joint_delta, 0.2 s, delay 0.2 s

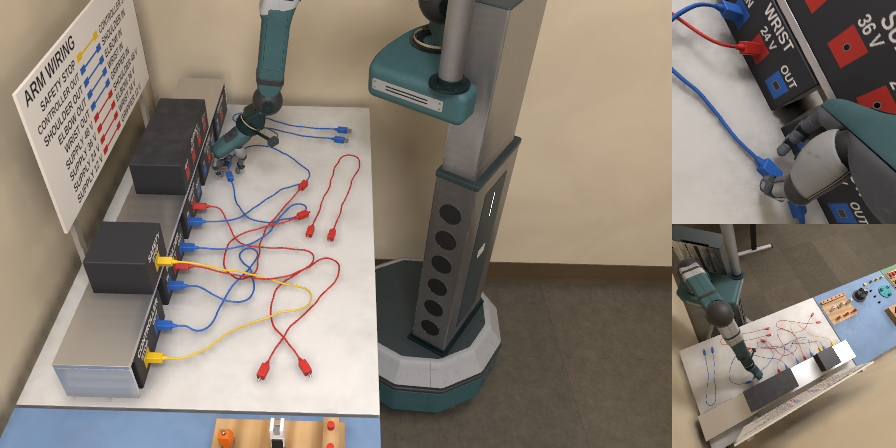R joints -42 66 105 -29 -15, 450 361 831, 13 -10 -99, 58 81 0, 17, tips 15 24 124, 15 69 126, 7 44 75. Torso joints 797. Base. Camera -539 1282 1814, 43 -62 -66, -82 -58 1

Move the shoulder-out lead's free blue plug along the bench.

R501526482491499499t500500501i500500500m500500500 B500500500
